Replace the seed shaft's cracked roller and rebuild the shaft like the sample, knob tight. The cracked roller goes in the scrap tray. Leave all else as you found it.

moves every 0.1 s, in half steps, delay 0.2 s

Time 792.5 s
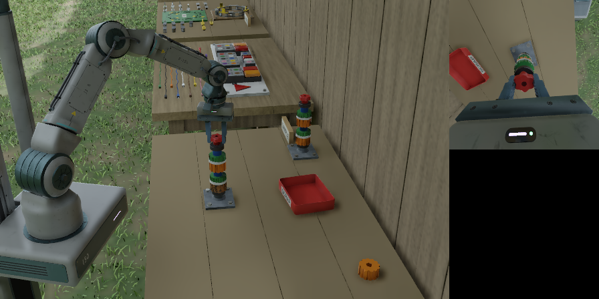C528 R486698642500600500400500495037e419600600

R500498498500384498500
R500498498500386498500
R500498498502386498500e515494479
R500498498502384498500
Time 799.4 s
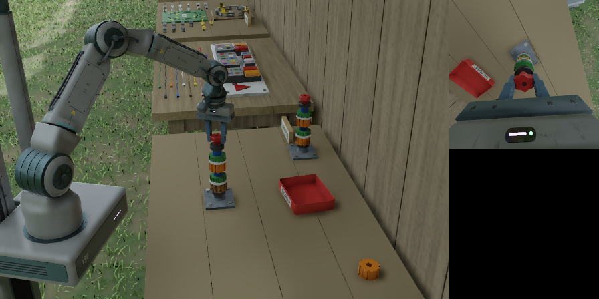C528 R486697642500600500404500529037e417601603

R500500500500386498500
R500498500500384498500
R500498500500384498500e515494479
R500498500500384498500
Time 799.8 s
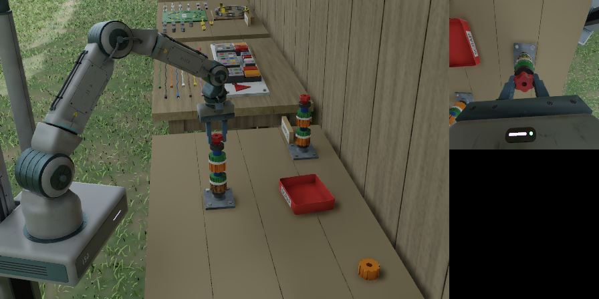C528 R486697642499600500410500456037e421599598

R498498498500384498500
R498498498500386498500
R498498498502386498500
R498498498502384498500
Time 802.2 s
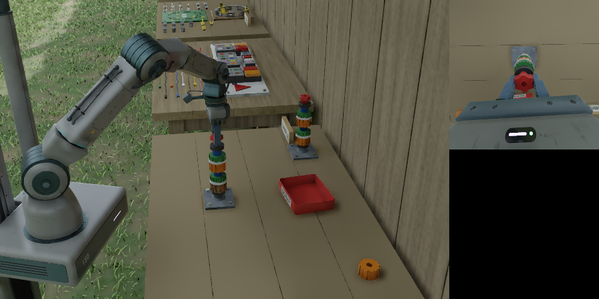C528 R486697642499600499482501598037e446603572

hold
hold
hold
R500500498502508500500
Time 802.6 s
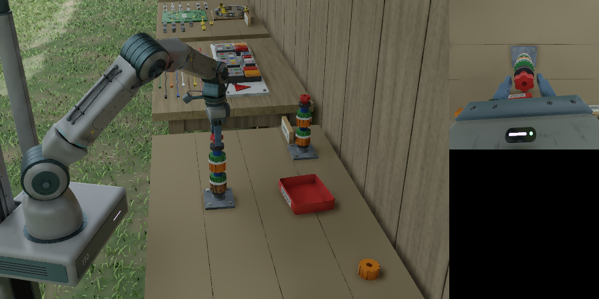C528 R486697642500600499481500598054e446603572

R500500498502546502500
R500500500500586502500
R500500500500610502500
R500500500500614500500
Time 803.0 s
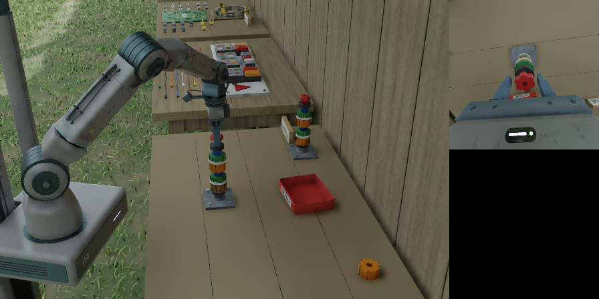C528 R486697642499600500511500599054e444602573

R500498498500616500500
R500500500500616502500
R500500500500616502500
R500500500500614502500
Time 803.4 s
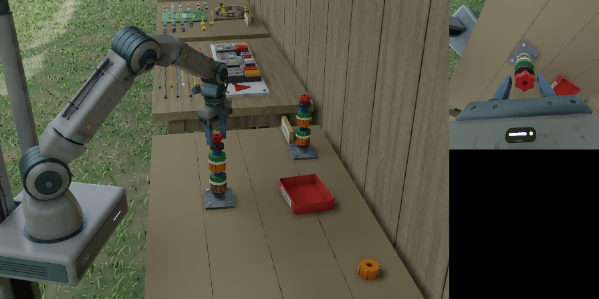C528 R486697642500600501579500561054e439599578

R500500500500614502500
R500500500500614502500
R502500500500616502500
R500498498500616502500
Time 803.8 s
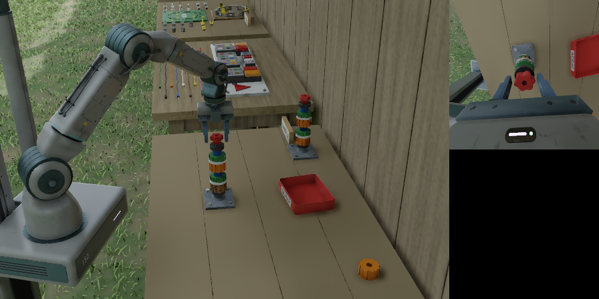C528 R486697642500600501599500485054e434598583

R500500498500616502500
R500500500498614500500
R500500500498614500500
R500500500500614502500
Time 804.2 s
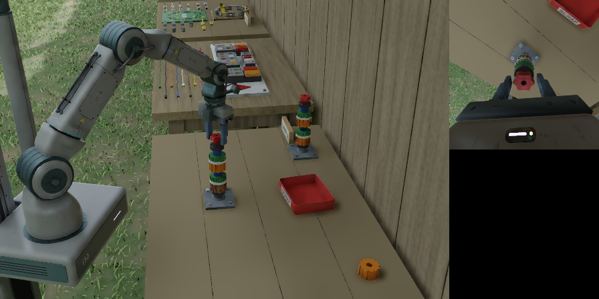C528 R486697642500600500558500418054e430598587

R500500498502616502500e474500528
R500500498500616502500
R498500500500614500500
R500500500500614500500
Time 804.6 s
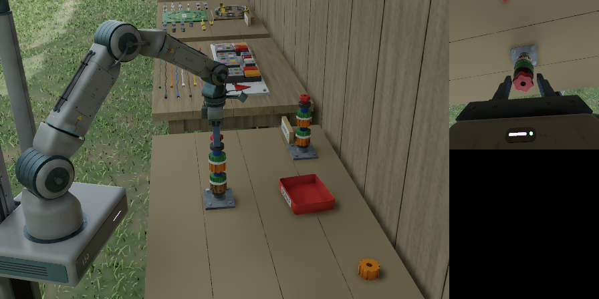C528 R486697642500600500481500402054e425598593

R502500498500616500500
R500500500500616502500
R500500500500614502500
R500500500500614500500
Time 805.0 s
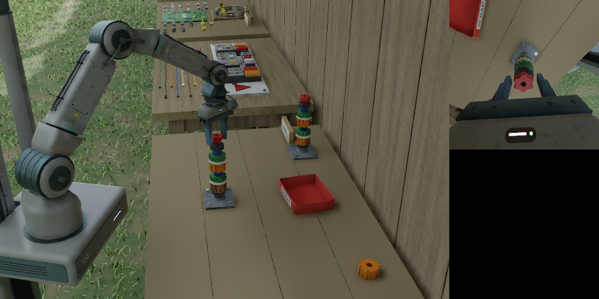C528 R486697642500600500416500446054e421599598

R500500500500614500500
R500500500500608500500
R500500500500572500500
hold
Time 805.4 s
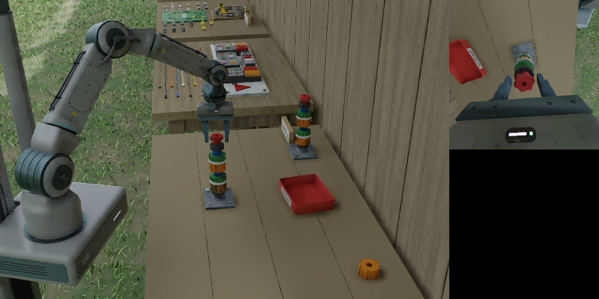C528 R486697642500600500402500521054e417601603

hold
hold
hold
R500498498500500500460
R500498498500500500460
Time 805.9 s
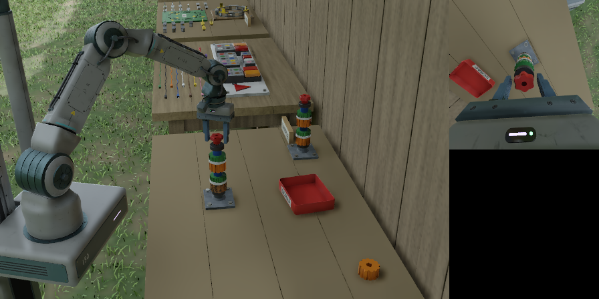C528 R486697642500600500406500533054e416601604

R500500498500500500460
R502500500500500500490
R500500500500476500490
R500500500500434500490
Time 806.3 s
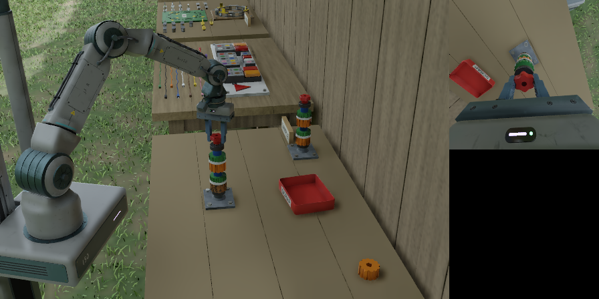C528 R486697642500600500406500534037e416601604

R500500500500398500500
R500500500500386500500
R500500500500384500500
R500500500500384498500
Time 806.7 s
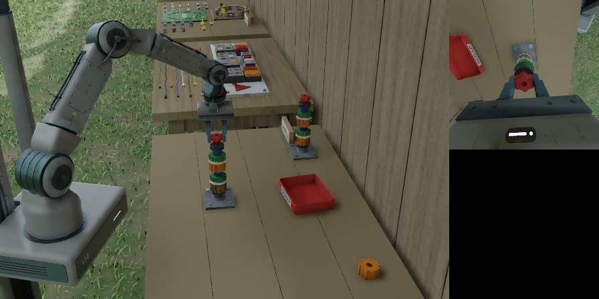C528 R486697642500600500403500475037e420599599

R500500500500384498500
R500500498500386498500
R498500498500386498500
R498500498502384498500
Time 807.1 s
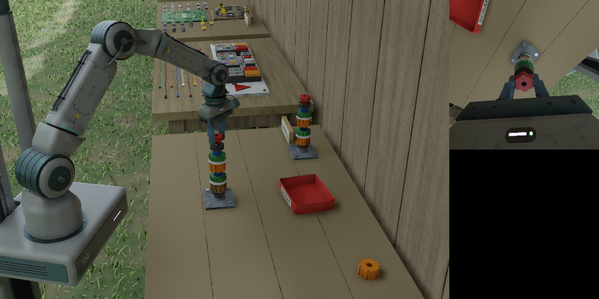C528 R486697642500600500451500413037e424598594

R498498498502384498500e515496479
R498498498502384498500
R498498498502384498500
R498498498502384498500
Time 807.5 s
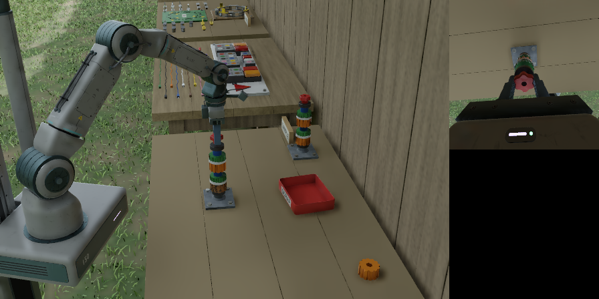C528 R486697642499600500529500404037e428598590

R498498498502386498500
R498498498502386498500
R498498498502384498500
R497498496502384498500
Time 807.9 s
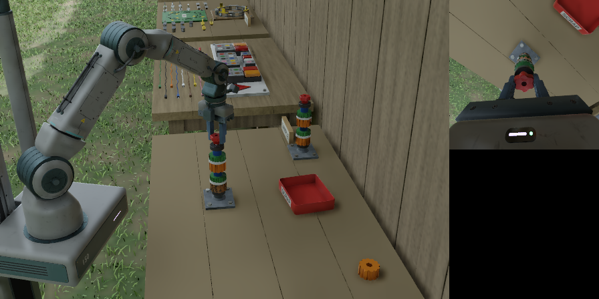C528 R486697642499600500589501454037e432598585

R497498496502384498500
R499498496502386498500
R500498498502386498500
R500498498502384498500
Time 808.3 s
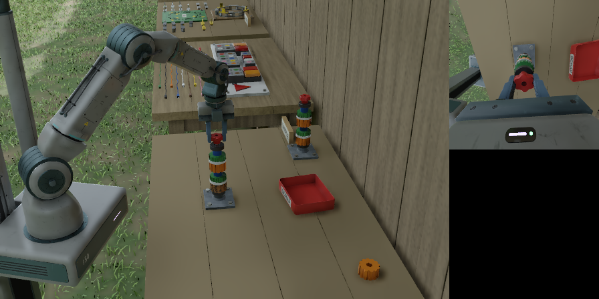C528 R486697642499600500595501533037e437599580

R500498498502384498500
R500498498501384496500
R500498498501386496500
R500498498502384498500
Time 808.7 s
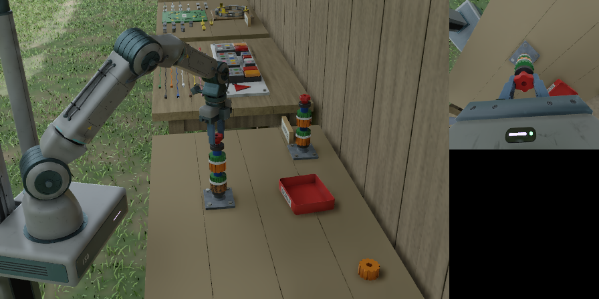C528 R486697642499600499551501586037e441601577

R500498498502408498500e514504484
R500498498504452497500
hold
R500498500502500500500
